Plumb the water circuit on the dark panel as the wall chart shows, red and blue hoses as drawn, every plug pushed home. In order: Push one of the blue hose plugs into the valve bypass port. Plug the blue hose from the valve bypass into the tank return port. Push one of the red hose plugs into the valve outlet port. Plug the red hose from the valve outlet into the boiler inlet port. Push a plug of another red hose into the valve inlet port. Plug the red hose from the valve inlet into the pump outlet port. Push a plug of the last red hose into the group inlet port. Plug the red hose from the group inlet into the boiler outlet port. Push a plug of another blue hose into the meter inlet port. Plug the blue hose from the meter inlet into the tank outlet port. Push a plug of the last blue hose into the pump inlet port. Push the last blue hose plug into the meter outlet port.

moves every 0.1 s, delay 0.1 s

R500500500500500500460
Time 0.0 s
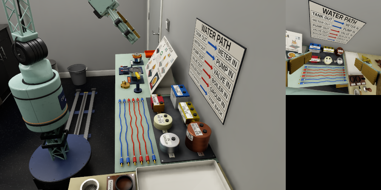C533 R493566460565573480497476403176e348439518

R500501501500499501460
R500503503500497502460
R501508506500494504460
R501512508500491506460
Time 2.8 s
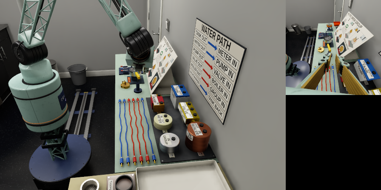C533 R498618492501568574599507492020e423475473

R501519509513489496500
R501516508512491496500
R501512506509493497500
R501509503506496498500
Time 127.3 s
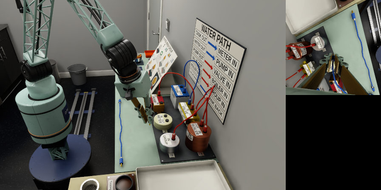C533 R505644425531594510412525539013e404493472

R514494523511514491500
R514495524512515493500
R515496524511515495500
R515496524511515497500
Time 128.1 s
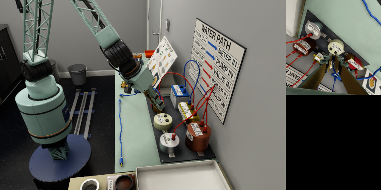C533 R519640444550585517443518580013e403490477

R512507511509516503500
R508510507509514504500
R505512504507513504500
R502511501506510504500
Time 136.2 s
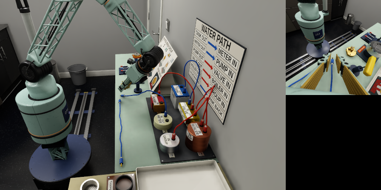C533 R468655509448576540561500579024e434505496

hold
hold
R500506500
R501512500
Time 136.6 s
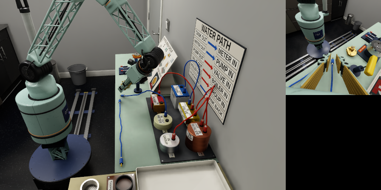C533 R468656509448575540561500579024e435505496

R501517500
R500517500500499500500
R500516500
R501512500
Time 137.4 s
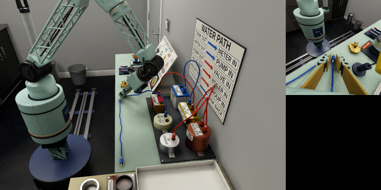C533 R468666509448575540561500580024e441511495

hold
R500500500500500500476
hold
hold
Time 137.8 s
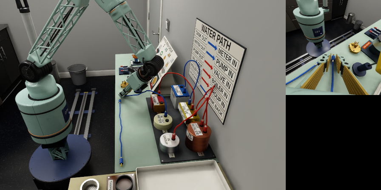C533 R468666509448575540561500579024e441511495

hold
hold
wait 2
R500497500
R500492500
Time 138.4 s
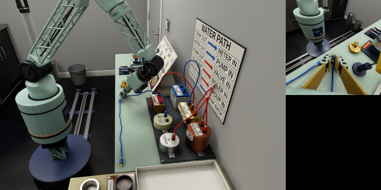C533 R468666509448575540561500579013e441511495

R502486500499500498500
R505481500499499496500
R509477499499498493500
R514475498498497490500
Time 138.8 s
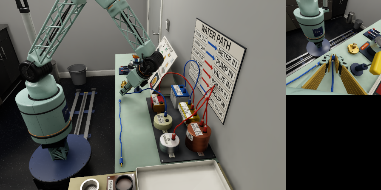C533 R469661509450577539560499580013e437507496

R519476498497496486500
R524477498496495483500
R528478497496495482500
R531479497496495482500
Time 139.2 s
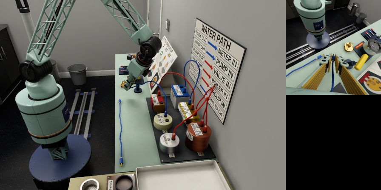C533 R477651508463587533554491583013e425497501

R533480496496495482500
R535480496495494481500
R536480496495494481500
R538480496495494482500
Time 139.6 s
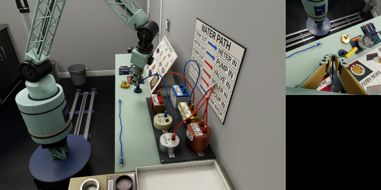C533 R491642506484595525544484589013e414489506

R540481495494494482500
R541482495494493482500
R543482495494493481500
R545483495494493481500
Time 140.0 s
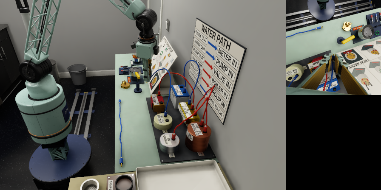C533 R508633504505598517530482594013e407485509

R547483495493493482500
R550485495492493482500
R551489495492493482500
R551493494492493483500
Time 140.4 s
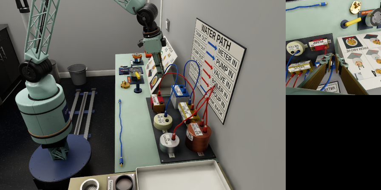C533 R528626502527596510515486598013e405484512

R547501494492493485500
R540508496492494487500
R529514497494495490500
R517516498495496493500
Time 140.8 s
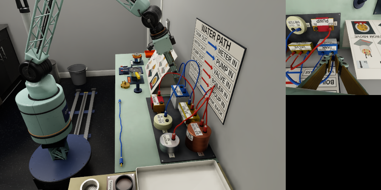C533 R548626500544590503503495600013e411487512

R507514499497498496500
R501511500498499498500
hold
R499503500
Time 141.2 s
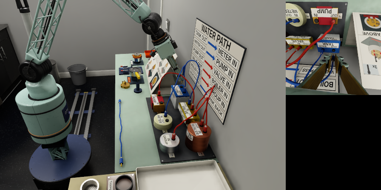C533 R552631500550587500499500600013e415489513

hold
hold
hold
R500502500
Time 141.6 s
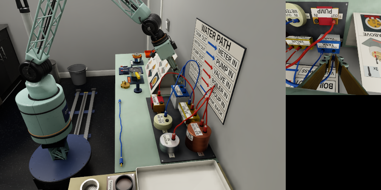C533 R552632500550587500499500600013e415489513

R500504499
R500506499
R500506500
R500506500
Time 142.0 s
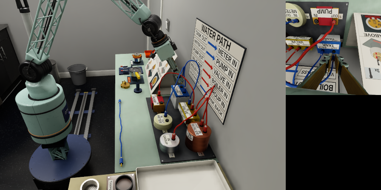C533 R552633499550587500499500600013e416490513

R500505500
R500505500
R500506500
R500506499
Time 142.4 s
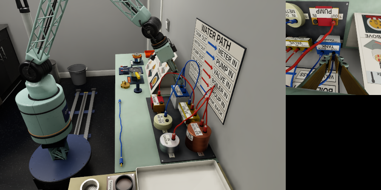C533 R552635500550587500499500600013e417490512

R500506500
R500506500
R500506500
R500506500
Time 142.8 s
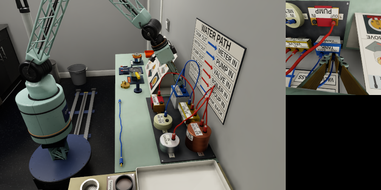C533 R552638499550587500499500600013e419491512

R500507500
R500509500
R500508500
R500510499
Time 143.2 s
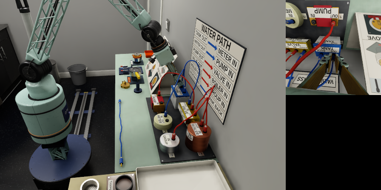C533 R552639499550586500499500600013e419492512

R500512499
R500513500
R500512500
R500513500499500502500
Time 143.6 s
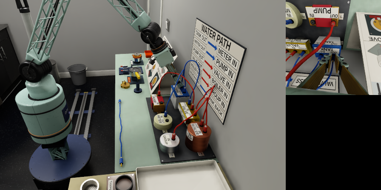C533 R552641499551586500499500600014e420492512

R500515499
R501501500500500500500
R500501500500500501500
hold
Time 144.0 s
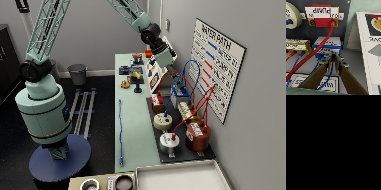C533 R552642499551586501499500600013e420492512

hold
R500501500
hold
R500501499499500501510
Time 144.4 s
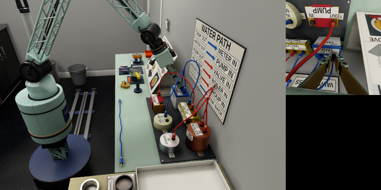C533 R552642499551586501499500600013e420493512

R500501499500499500500
R500501500
hold
hold
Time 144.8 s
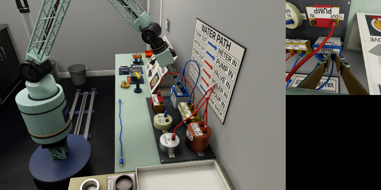C533 R552642499550587501498500600023e421493512

hold
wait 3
R499500500
R497496500
R494490501
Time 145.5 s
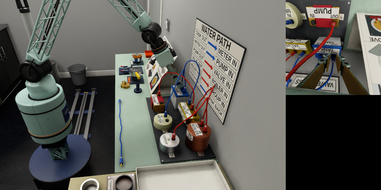C533 R552642499550587500498501600024e421493512

R491483501
R487477500501502501500
R482472499503504502500
R477466498506506502500
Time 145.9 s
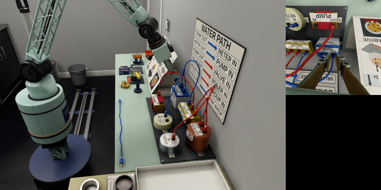C533 R547634499550587500500500600024e415489513

R472463497508508503500
R467464497510510504500
R462467498512512506500
R458472497513512507500
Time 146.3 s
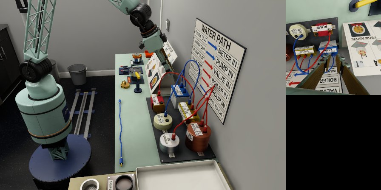C533 R535619499547588505514487598024e399481513

R456478496513512508500
R457487496512511509500
R457494496512511510500
R457500496512511511500
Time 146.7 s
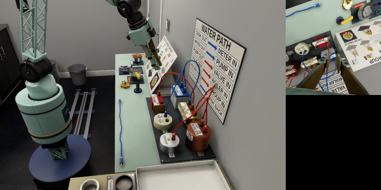C533 R516611497540591513532473591024e385476512

R459505496512510512500
R462511496512510513500
R465514496512510513500
R467515496512509513500
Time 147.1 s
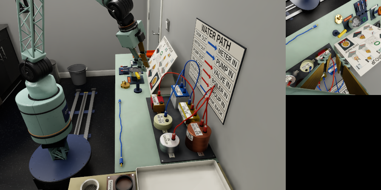C533 R499613495530593523551464578024e379474509

R469518496512509513500
R471520497511509514500
R473520497511509514500
R475521497511508514500
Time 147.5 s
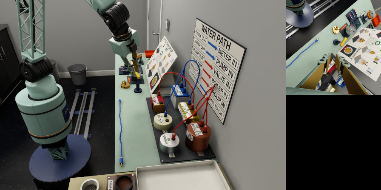C533 R486620494518592536567462564024e381475504

R477522497512508514500
R479523498512508513500
R480523498512508513500
R482522499512508513500
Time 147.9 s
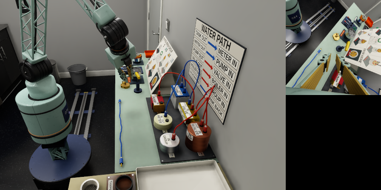C533 R477629493508587550581465548024e389479495

R484523498511507514500
R485523498511507513500
R486524498512507513500
R487523499512506513500
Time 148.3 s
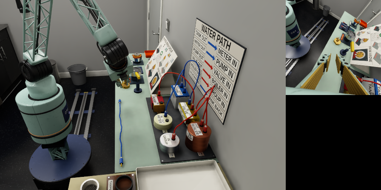C533 R470639492499577563591475532024e400487484

R489524499512506513500
R491524500512506513500
R492524499512506512500
R495523500511505511500
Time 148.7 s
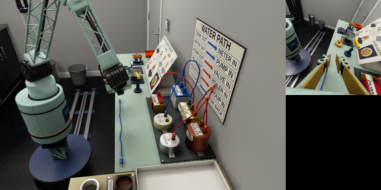C533 R465649492492564577597488520024e413498470

R496520500510505510500
R498516500508504508500
R499511500505502505500
R500506500502501502500
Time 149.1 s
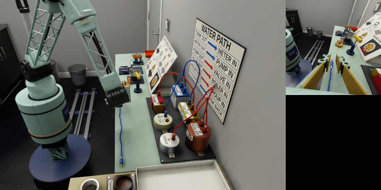C533 R464657492490551585599499512024e423511457

hold
R500500500500500500500
hold
hold
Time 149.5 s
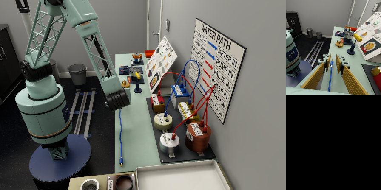C533 R464658492490550586599500512024e425514455

R500503500
R500509500
R499514500
R499516500
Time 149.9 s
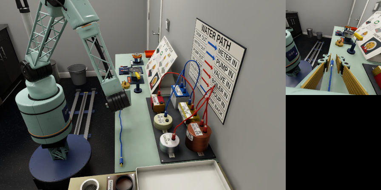C533 R464660492490550586599500512024e426515455

R500515500
R500513500
R500509500
R500506500
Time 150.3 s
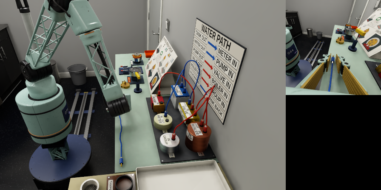C533 R464666492490549586599500512024e429519452

R500504500
hold
hold
R500500500499500500476
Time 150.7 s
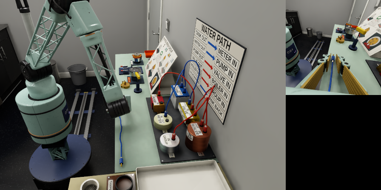C533 R464668492490550586599500512024e430520452

hold
R500500500500500500500
hold
hold
